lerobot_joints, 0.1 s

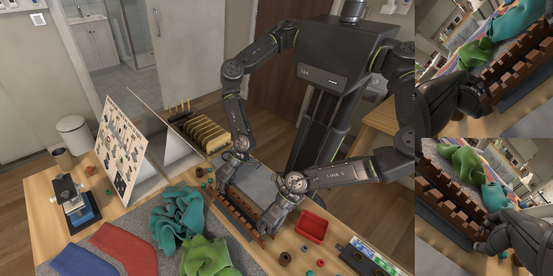R joints 71 11 -117 72 34 -51 96, 545 -15 26, 0 0 -100, 100 1 0, 21, tips 13 22 105, 20 56 105, 5 56 105, -8 34 56, -18 33 50. L joints 70 36 -114 84 27 -42 90, 542 188 26, 1 0 -100, -100 -1 -1, 21, tips 13 -22 105, 20 -56 105, 5 -56 105, -8 -34 55, -18 -32 50. Torso joints 818. Base. Camera 907 366 734, -45 -62 -65, -80 60 -2
{"right_j1.pos": 70.6, "right_j2.pos": 10.6, "right_j3.pos": -117.2, "right_j4.pos": 71.6, "right_j5.pos": 34.0, "right_j6.pos": -50.5, "right_j7.pos": 96.4, "right_grip.pos": 26, "right_thumb_x.pos": 12.7, "right_thumb_y.pos": 22.4, "right_thumb_z.pos": 104.7, "right_index_x.pos": 19.8, "right_index_y.pos": 56.0, "right_index_z.pos": 104.9, "right_middle_x.pos": 5.2, "right_middle_y.pos": 56.0, "right_middle_z.pos": 104.9, "right_ring_x.pos": -8.4, "right_ring_y.pos": 33.7, "right_ring_z.pos": 55.9, "right_little_x.pos": -18.2, "right_little_y.pos": 32.7, "right_little_z.pos": 50.4, "left_j1.pos": 69.9, "left_j2.pos": 36.5, "left_j3.pos": -114.4, "left_j4.pos": 83.8, "left_j5.pos": 26.7, "left_j6.pos": -42.2, "left_j7.pos": 90.1, "left_grip.pos": 26, "left_thumb_x.pos": 12.8, "left_thumb_y.pos": -22.2, "left_thumb_z.pos": 104.6, "left_index_x.pos": 19.8, "left_index_y.pos": -55.6, "left_index_z.pos": 104.9, "left_middle_x.pos": 5.2, "left_middle_y.pos": -55.7, "left_middle_z.pos": 105.3, "left_ring_x.pos": -8.2, "left_ring_y.pos": -33.7, "left_ring_z.pos": 55.5, "left_little_x.pos": -18.3, "left_little_y.pos": -32.4, "left_little_z.pos": 50.0, "t1.pos": 817.8, "forward.pos": 0.0, "left.pos": 0.0, "turn_left.pos": 0.0}

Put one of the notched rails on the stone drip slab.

{"right_j1.pos": 70.6, "right_j2.pos": 10.5, "right_j3.pos": -117.2, "right_j4.pos": 71.5, "right_j5.pos": 34.0, "right_j6.pos": -50.5, "right_j7.pos": 96.4, "right_grip.pos": 26, "right_thumb_x.pos": 12.8, "right_thumb_y.pos": 22.6, "right_thumb_z.pos": 103.9, "right_index_x.pos": 19.8, "right_index_y.pos": 56.2, "right_index_z.pos": 104.9, "right_middle_x.pos": 5.2, "right_middle_y.pos": 56.0, "right_middle_z.pos": 105.0, "right_ring_x.pos": -8.3, "right_ring_y.pos": 34.1, "right_ring_z.pos": 55.3, "right_little_x.pos": -18.1, "right_little_y.pos": 32.7, "right_little_z.pos": 50.5, "left_j1.pos": 69.9, "left_j2.pos": 36.5, "left_j3.pos": -114.4, "left_j4.pos": 83.8, "left_j5.pos": 26.7, "left_j6.pos": -42.2, "left_j7.pos": 90.2, "left_grip.pos": 26, "left_thumb_x.pos": 12.8, "left_thumb_y.pos": -22.1, "left_thumb_z.pos": 104.6, "left_index_x.pos": 20.2, "left_index_y.pos": -55.8, "left_index_z.pos": 105.2, "left_middle_x.pos": 5.2, "left_middle_y.pos": -55.9, "left_middle_z.pos": 105.4, "left_ring_x.pos": -8.2, "left_ring_y.pos": -33.7, "left_ring_z.pos": 55.6, "left_little_x.pos": -18.1, "left_little_y.pos": -32.4, "left_little_z.pos": 49.9, "t1.pos": 817.8, "forward.pos": -0.1, "left.pos": -0.1, "turn_left.pos": 0.0}
